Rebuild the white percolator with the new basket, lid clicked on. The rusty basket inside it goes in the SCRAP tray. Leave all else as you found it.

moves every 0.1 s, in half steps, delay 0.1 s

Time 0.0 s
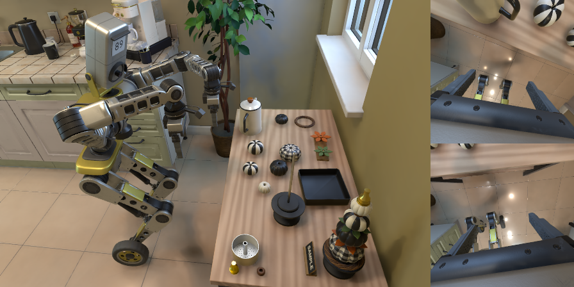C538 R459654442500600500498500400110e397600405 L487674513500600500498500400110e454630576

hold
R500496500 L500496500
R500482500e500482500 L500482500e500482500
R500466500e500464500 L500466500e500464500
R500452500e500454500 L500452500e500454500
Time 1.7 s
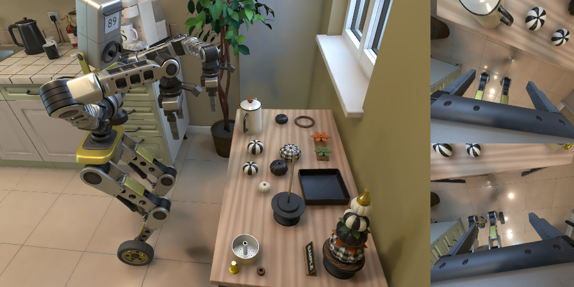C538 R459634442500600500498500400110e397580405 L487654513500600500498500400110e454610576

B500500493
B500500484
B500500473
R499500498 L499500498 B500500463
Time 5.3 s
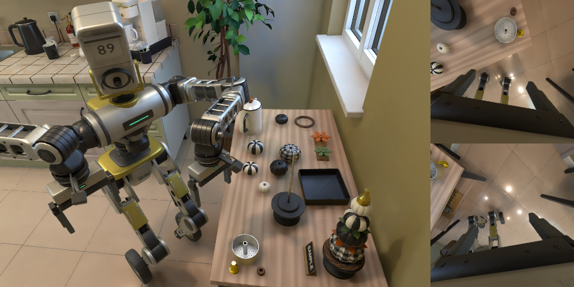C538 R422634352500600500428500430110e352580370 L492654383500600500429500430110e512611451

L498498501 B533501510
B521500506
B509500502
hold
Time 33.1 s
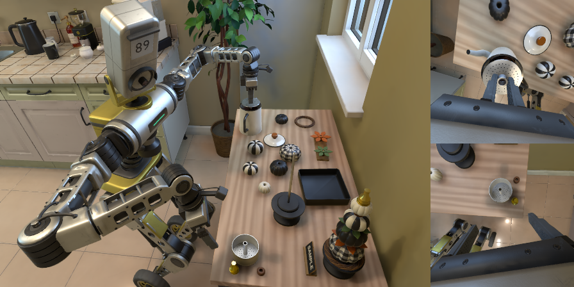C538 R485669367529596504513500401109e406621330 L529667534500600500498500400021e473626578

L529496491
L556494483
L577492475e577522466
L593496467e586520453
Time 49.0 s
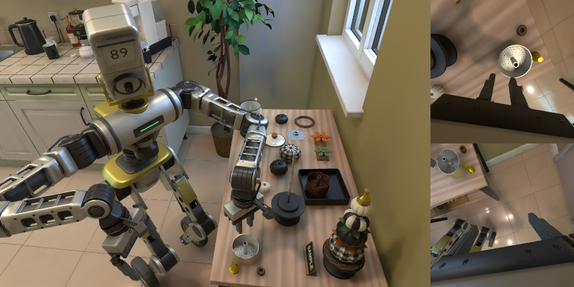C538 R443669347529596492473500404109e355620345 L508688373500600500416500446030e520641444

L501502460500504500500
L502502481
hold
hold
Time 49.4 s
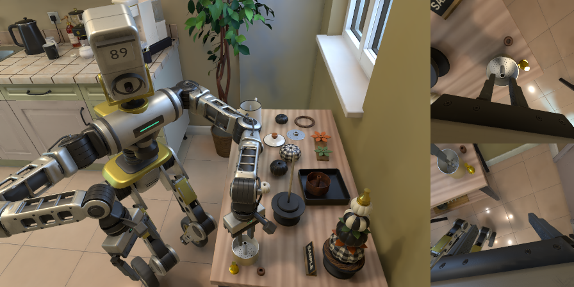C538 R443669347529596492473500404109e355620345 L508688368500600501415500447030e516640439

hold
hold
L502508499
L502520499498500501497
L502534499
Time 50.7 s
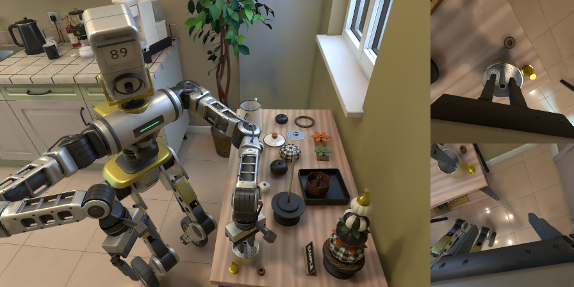C538 R443669347529596492473500404109e355620345 L509698368500600500415500447022e516646440

hold
hold
L500500500
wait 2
L500486500
L501468502e506478499
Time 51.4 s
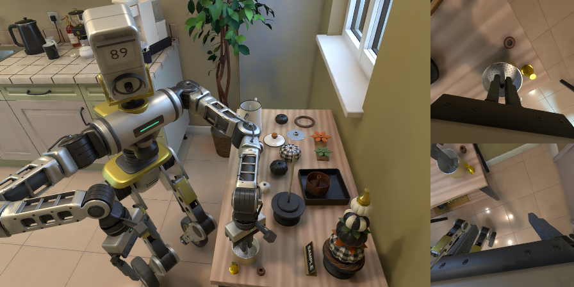C538 R443669347529596492473500404109e355620345 L509697368500600500415500447012e516645440

L502440510499490498500
L505420524500482500500
L509416551500478500500
L512426574500478500500e550474560
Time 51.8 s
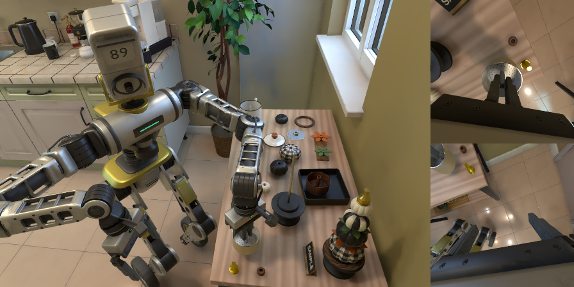C538 R443669347529596492473500404109e355620345 L510682373500600499421500438012e521639444

L516444592501478502500e556470577
L519458602503480501500e554462587
L520472608503484501500e549466594
L518482609503486501500e540480599
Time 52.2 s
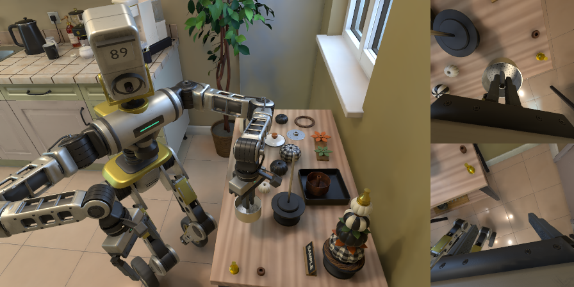C538 R443670347529596492473500404109e355621345 L514672394501600499431500428012e533632463

L519488611501484502500
L520490610501484502500
L519494612503484501500
L519494611503484501500
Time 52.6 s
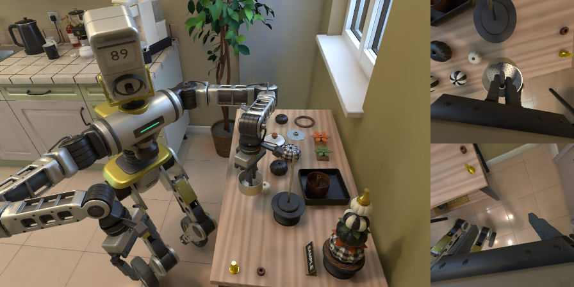C538 R443669347529596492473500404109e355621345 L518669418501600499440500420012e538631486

L519494611501484502500
L521494611501484502500
L521492611502484499500
L519492611502484499500e465488618
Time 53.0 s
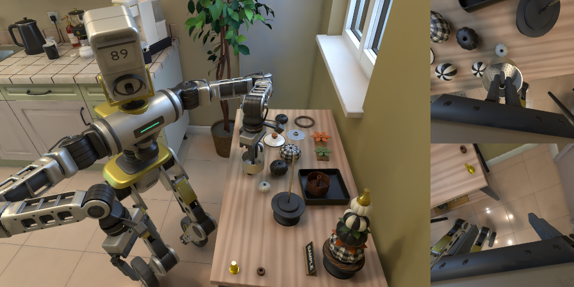C538 R443669347529596492473500404109e355621345 L522668439500600499449499414012e537631504

L519492611501482502500e452486620
L520494610501482502500
L520494610501484502500
L518490609502484499500
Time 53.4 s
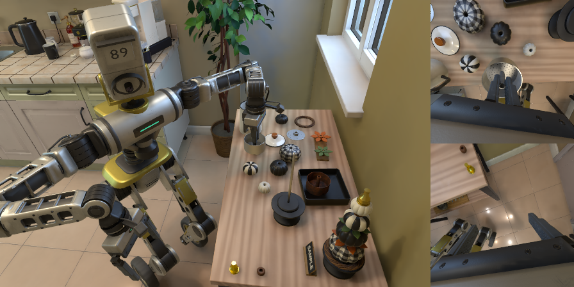C538 R443669347529596492473500404109e355621345 L526667463500600499461499408012e527629530

L514488610502484499500
L512488609502484499500
L507486609500484500500
L503486611500482500500
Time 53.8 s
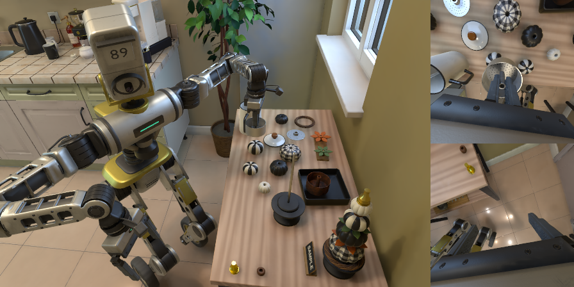C538 R443669347529596492473500404109e355621345 L529664487500600500472500404012e508627551

L502484612500482500500e390476549
L498482609501484502500e388460539
L496480610503484501500e395456525
L496482610502484499500
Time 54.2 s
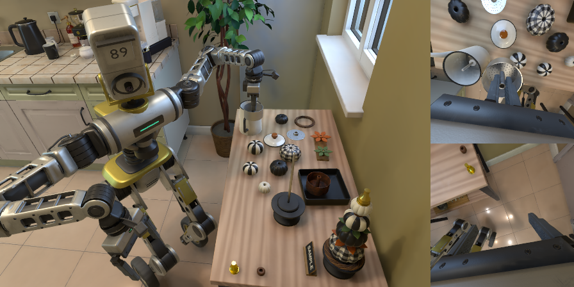C538 R443669347529596492473500404109e355620345 L529660514500600500486500401012e479619563

L497488603502484499500
L499496591502486499500
L498506563500488500500
L498514534500490500500
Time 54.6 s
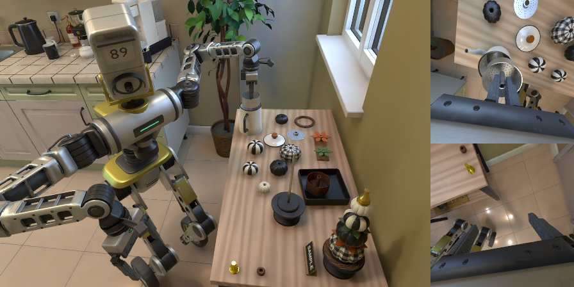C538 R443669347529596492473500404109e355620345 L529658531500600500495500400012e468619565

L499510512
hold
L500500500
hold
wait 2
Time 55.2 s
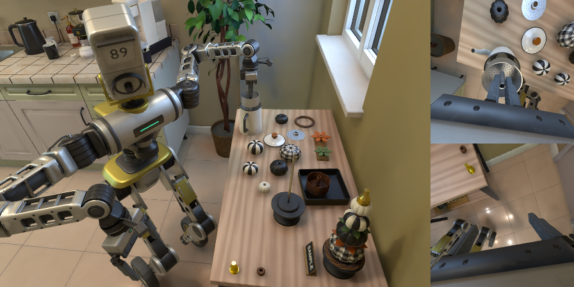C538 R443669347529596492473500404109e355620345 L529660534500600500498500400012e465619565

L502502499
L502504499
L501508502
L501510502
L501510502
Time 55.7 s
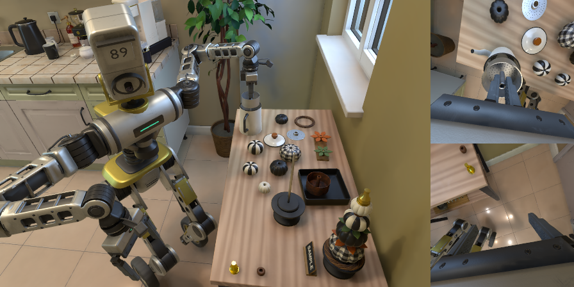C538 R443669347529596492473500404109e355620345 L529662534500600500498500400012e465619565

L500508500
L500508500
L500510500
L500510500
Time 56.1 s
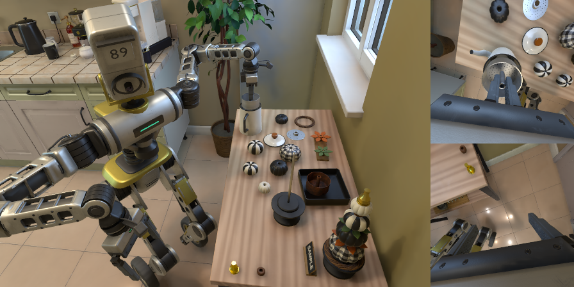C538 R443669347529596492473500404109e355620345 L529664534500600500498500400012e464620565

L500508500
L500506500
hold
hold
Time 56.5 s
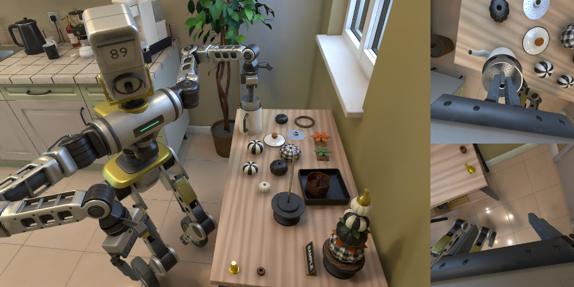C538 R443669347529596492473500404109e355620345 L529665534500600500498500400012e464620565

hold
L500510500
L500522500
L500540500e496512502
L500554500e496514502
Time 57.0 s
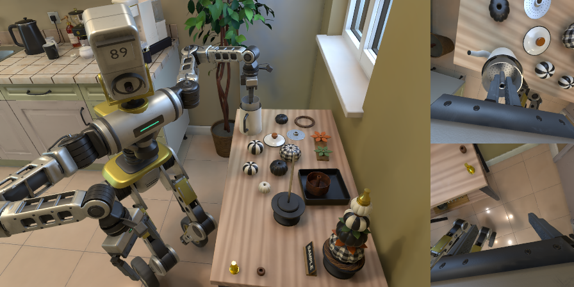C538 R443669347529596492473500404109e355620345 L529669534500600500498500400012e464621565

L500556500e496514502
L500550500e498510501
L500536500e502504499
L500520500e504506500
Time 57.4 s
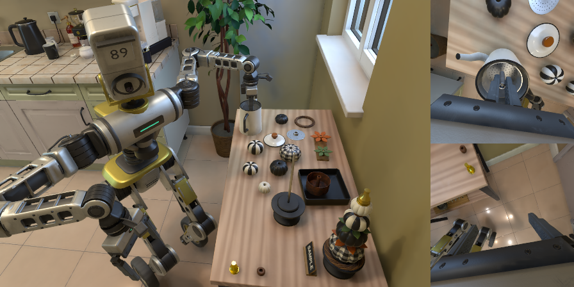C538 R443669347529596492473500404109e355621345 L529680534500600500498500400012e464623565

L500508500e504506500
L500502500500500500518e500498500
hold
hold
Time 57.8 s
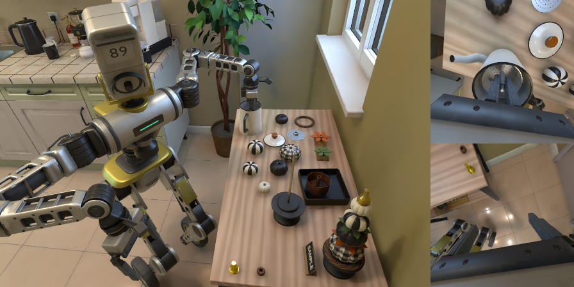C538 R443670347529596492473500404109e355620345 L529682534500600500498500400028e464624565

hold
hold
hold
L500488500
L500472500
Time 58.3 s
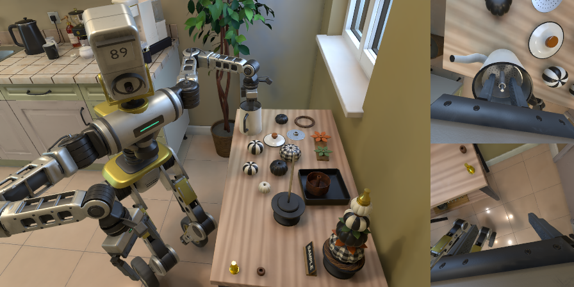C538 R443669347529596492473500404109e355620345 L529682534500600500498500400030e464623565

L500452500
L504440498
L517450494
L534474488500500500503e541498498
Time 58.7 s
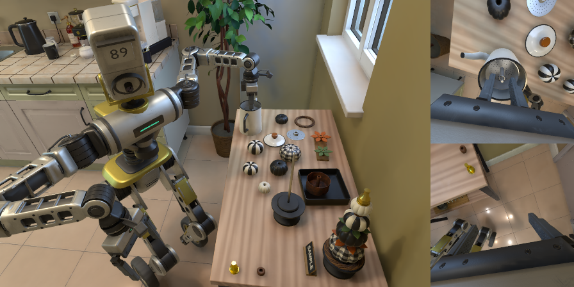C538 R443669347529596492473500404109e355620345 L530671534500600500498500400030e466621565

L560502481e565504496
L579524474500500500503e585504489
L588538470e593506483
L589546469e593508476
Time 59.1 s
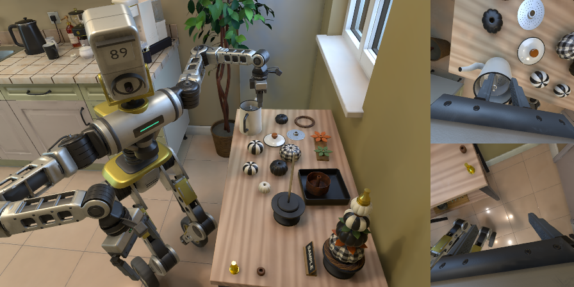C538 R443670347529596492473500404109e355621345 L543672530500600500498500400035e482622563

L591558468e590512471
L589574469499500503503e588520466
L583582470
L575582472
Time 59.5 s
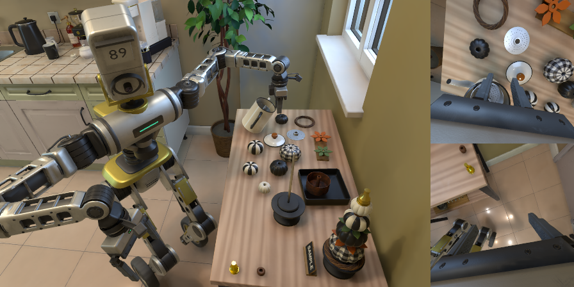C538 R443670347529596492473500404109e355620345 L564680523500600502498502400038e502625555

L579556474
L570548476
L546540485
L523530493499500498503
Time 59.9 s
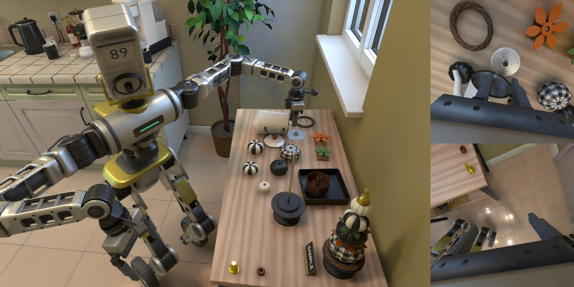C538 R443669347529596492473500404109e355620345 L578692518499600500499500400038e513628547

L508516498
hold
hold
hold
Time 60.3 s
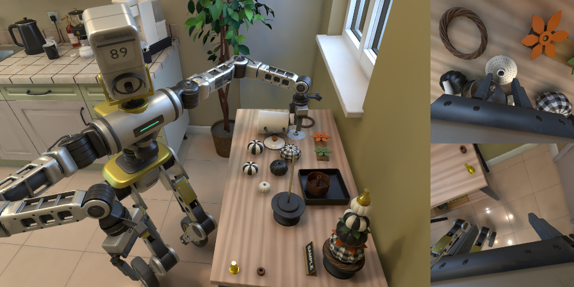C538 R443669347529596492473500404109e355620345 L581696517500600500499500400041e516629545

hold
L501508502500500500497
L500520504500500500493
L500534504
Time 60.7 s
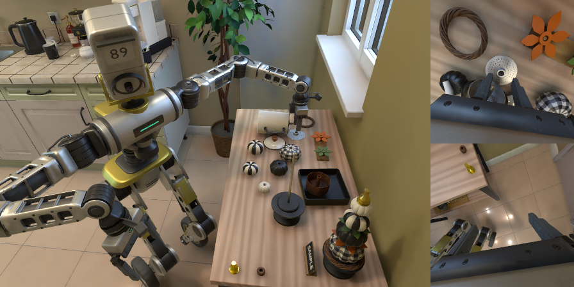C538 R443669347529596492473500404109e355620345 L581697517500600500499500400034e516629544

L499542503
L500536500
L500524500
L502510499
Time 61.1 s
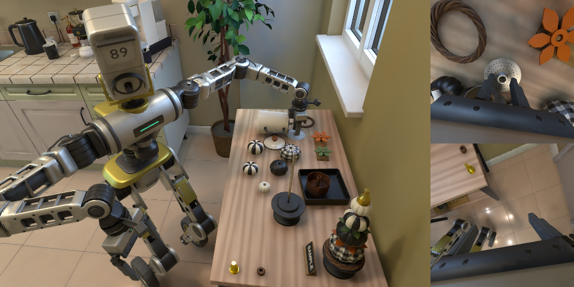C538 R443669347529596492473500404109e355620345 L581705517500600500499500400034e517629543

L500504500
hold
L500500500500500500466
hold
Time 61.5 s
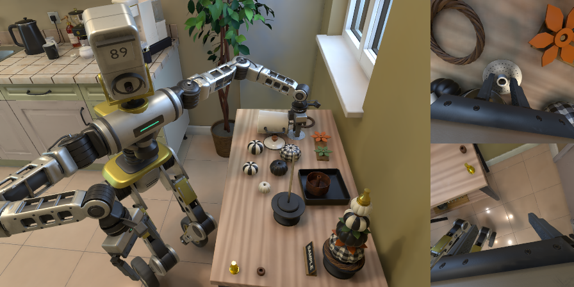C538 R443669347529596492473500404109e355620345 L581706517500600500499500400034e517630543

hold
hold
hold
hold
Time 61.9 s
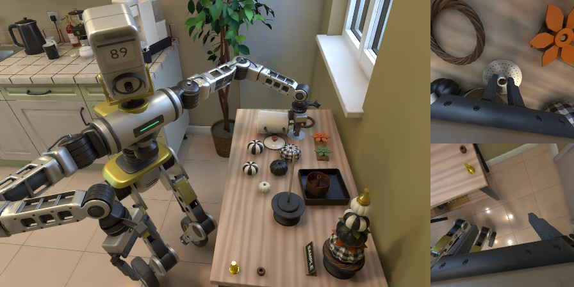C538 R443669347529596492473500404109e355620345 L581706517500600500499500400021e517630543

L500500500499500498510
L500500500499500498508
hold
L500500500
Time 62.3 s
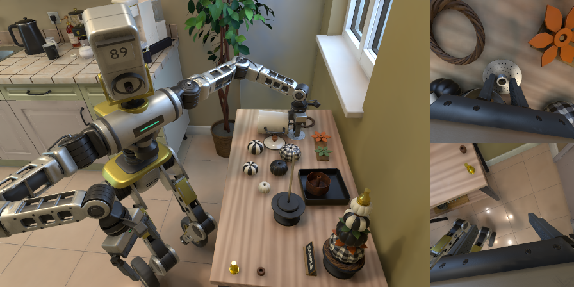C538 R443669347529596492473500404109e355620345 L581706517501600500499500400029e517629543

L500492500
L500482500
L500470500
L500460500
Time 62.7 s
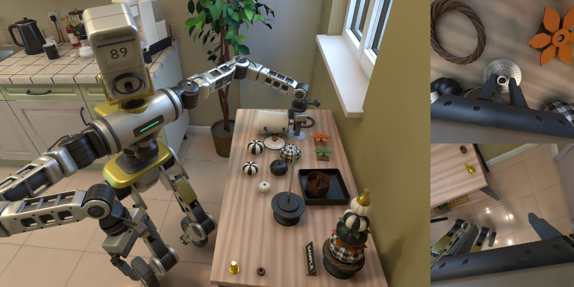C538 R443669347529596492473500404109e355620345 L581704517501600500499500400029e517629544

L500452500
L500448500
L499444503501502502504
L497440504502502504500
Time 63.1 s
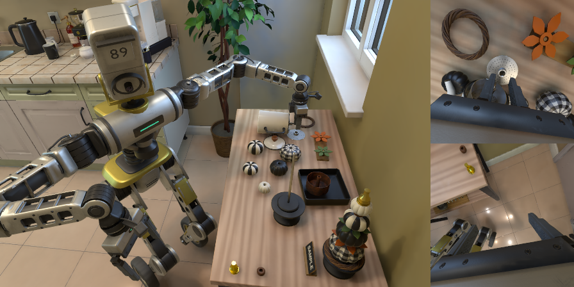C538 R443669347529596492473500404109e355620345 L581694517501600500499500400029e515628545

L496448506502504508525
L494468507501510517500
L493484508502512523540
L493488510503514525525
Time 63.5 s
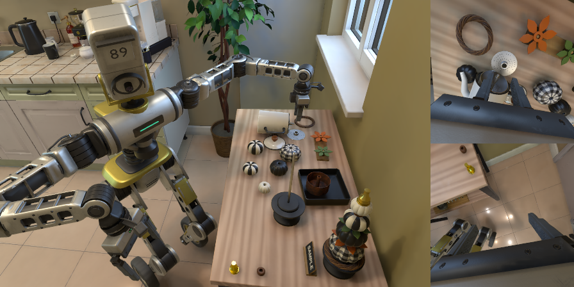C538 R443669347529596492473500404109e355620345 L580683519491600501493500400066e518628543

L492486511503514525532
L490486511503514525500
L492488511503512521509
L494492507502508514500
